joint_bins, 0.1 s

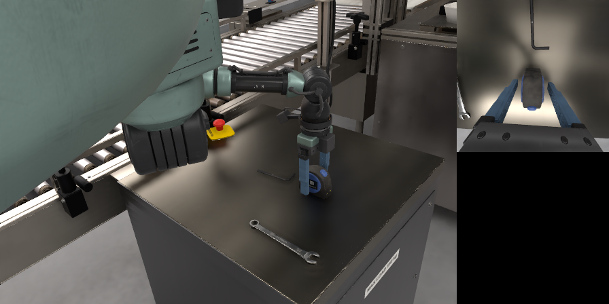R joints -60 83 99 106 -81 -83 43, 457 45 867, 0 0 -100, 100 0 0, 64. Torso joints 573. Camera -175 -388 1420, 56 65 -51, 71 -70 -10

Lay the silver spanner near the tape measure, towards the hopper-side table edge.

128 133 121 131 122 122 126 204 128
